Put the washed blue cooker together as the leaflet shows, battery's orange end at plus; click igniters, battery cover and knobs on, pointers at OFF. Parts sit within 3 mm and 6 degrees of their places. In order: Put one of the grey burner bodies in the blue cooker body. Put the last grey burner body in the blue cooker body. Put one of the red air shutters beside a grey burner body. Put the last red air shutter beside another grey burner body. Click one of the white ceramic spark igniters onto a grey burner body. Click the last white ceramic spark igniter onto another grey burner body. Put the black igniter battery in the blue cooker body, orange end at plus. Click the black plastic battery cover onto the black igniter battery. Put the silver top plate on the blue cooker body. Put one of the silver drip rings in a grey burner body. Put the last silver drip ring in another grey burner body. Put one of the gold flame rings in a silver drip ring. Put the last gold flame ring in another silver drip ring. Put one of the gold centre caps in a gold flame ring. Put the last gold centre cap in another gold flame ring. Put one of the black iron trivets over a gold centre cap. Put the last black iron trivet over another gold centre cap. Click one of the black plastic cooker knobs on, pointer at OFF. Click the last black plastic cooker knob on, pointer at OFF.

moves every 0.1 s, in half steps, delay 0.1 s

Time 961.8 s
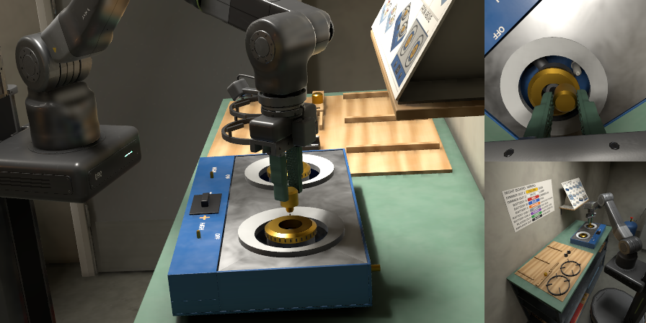C519 R504614530500600500561500579026e455519600

R496512493
hold
hold
hold
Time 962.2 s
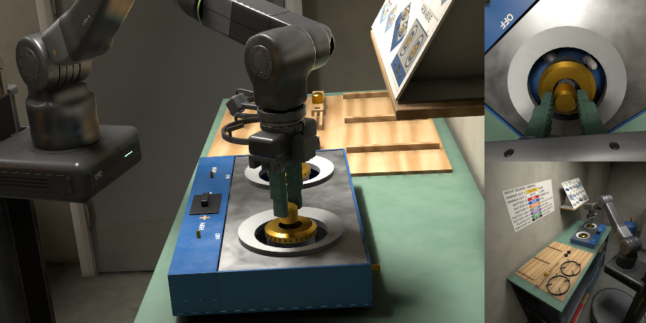C519 R503617526500600500561500579026e455523598

hold
hold
R500496504
R501496506
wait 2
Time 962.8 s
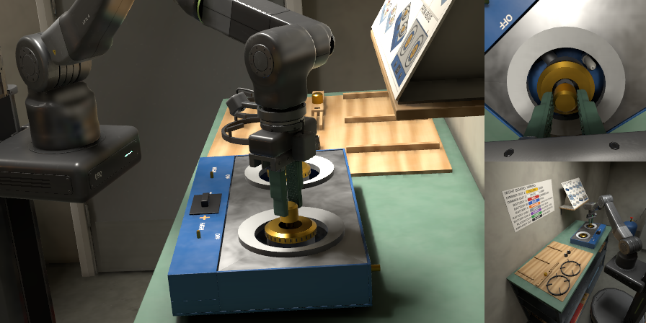C519 R503617527500600500561500579026e455522598

hold
R499500503
R499502503499502498500
R498504501
R498506501
R499508503
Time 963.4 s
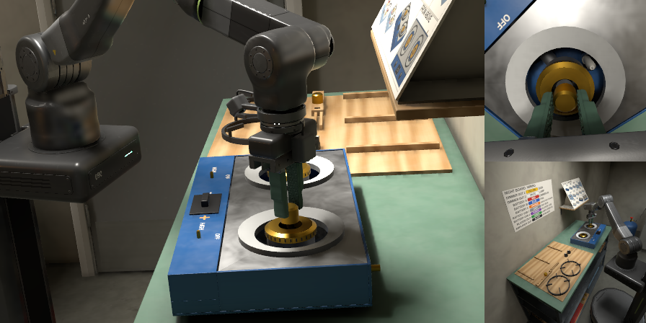C519 R503618527501600499562500579026e455522598

R499508503
R499508503
R499508503
R499508503
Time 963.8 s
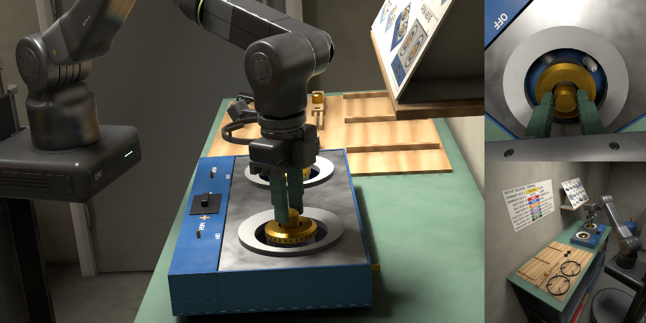C519 R503620526501600500562500579026e456524597

R499508503
R499508503
hold
hold
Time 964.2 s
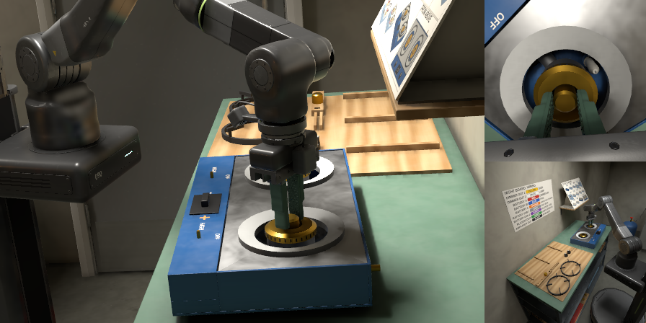C519 R503622526501600500562500579026e456524597

R499498503500500500511
hold
hold
hold
hold
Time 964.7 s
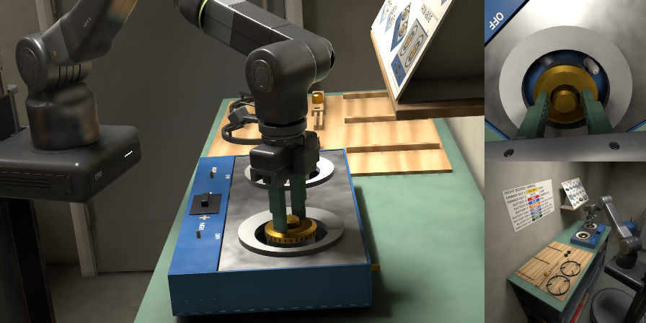C519 R503623526500600500562500579037e456525597

hold
R499486503
R498476505
R501470515
R504474530
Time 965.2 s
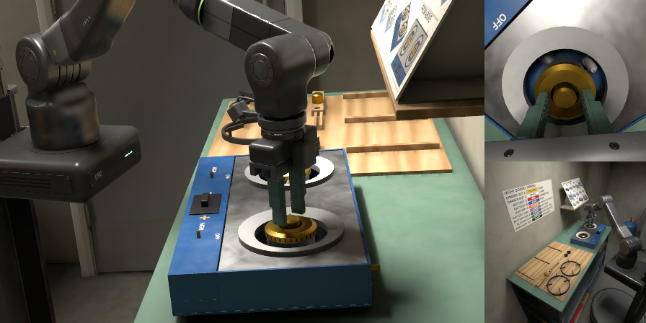C519 R503620527501600500562500579037e456523598

R508478556
R511482584
R513486603
R514490609
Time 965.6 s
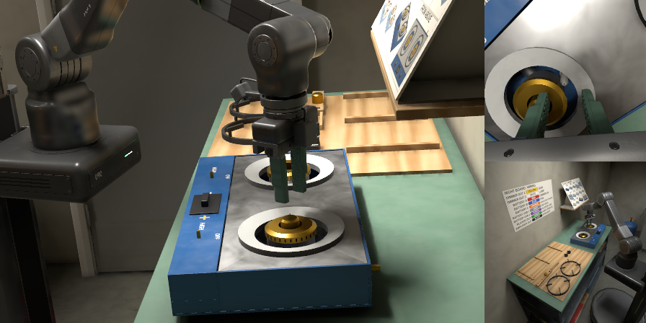C519 R505616540501600499562500579037e455515605

R515492611
R515494611
R515496611
R513496612
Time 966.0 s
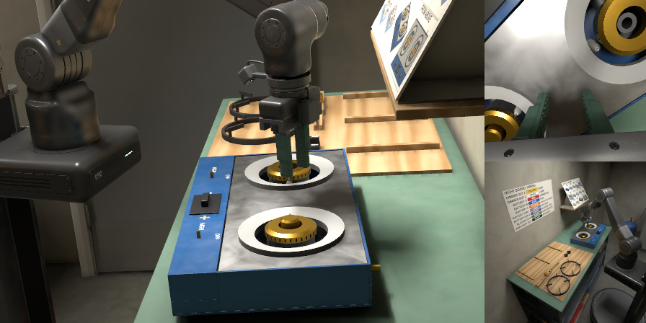C519 R509615564501600499562500579037e455505618

R512496610
R514496609
R514498609
R515498611
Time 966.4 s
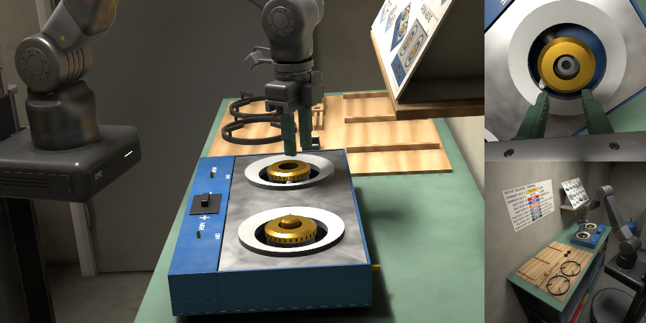C519 R512614587501600499562500579037e454499631

R515498611
R514498609
R514498609
R514500609
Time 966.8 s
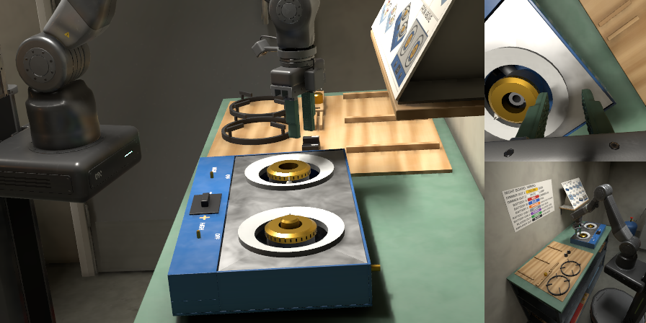C519 R515614610501600499562500579037e454494643

R514500609
R514498609
R514498609
R514500609
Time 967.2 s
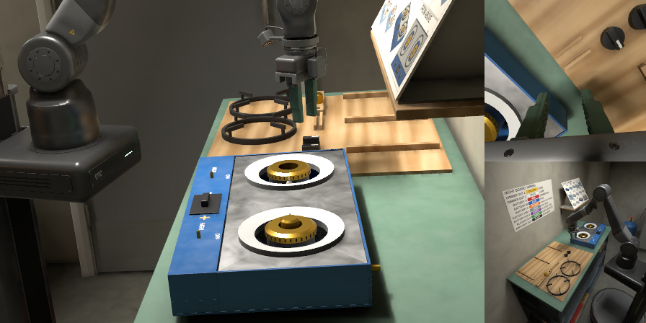C519 R518614634500600499562500579037e454492655

R514500609
R513500607
R513500607
R513500607
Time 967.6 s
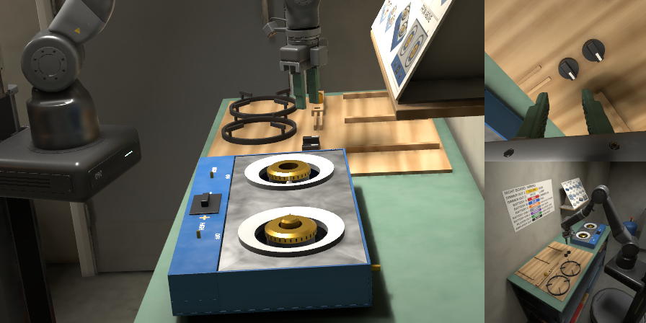C519 R521615657500600499562501579037e454492667

R514500609
R513502607
R513504607
R513504607
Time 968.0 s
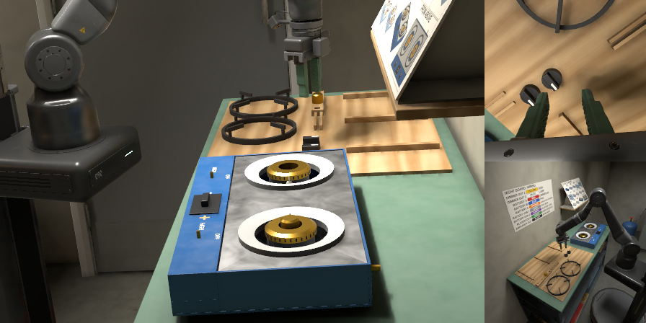C519 R525615680500600499562501579037e455494678

R513504607
R513506607
R513508607
R513508607
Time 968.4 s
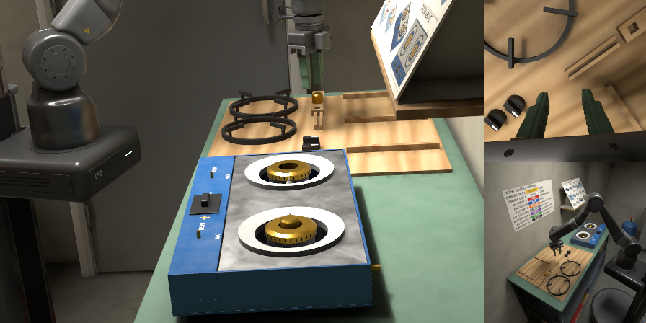C519 R528617703500600499562501579037e457499690

R512512606
R512516606503500501500
R514520605
R512524601
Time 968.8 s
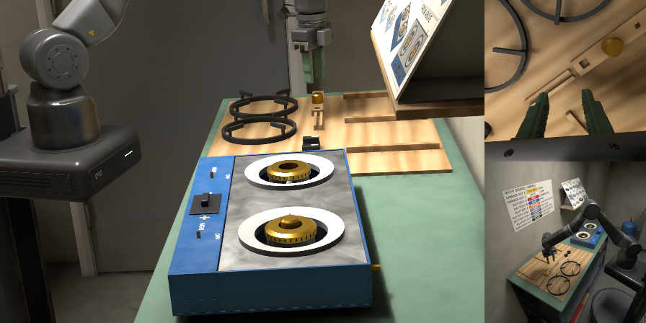C519 R531620726500600500562500579037e459506702

R510532587
R507536568
R505532542
R502524521
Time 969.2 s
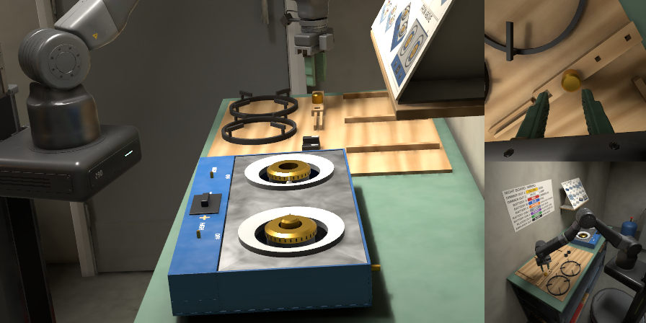C519 R533627744500600500562501579037e462516712

R499514507
hold
hold
hold
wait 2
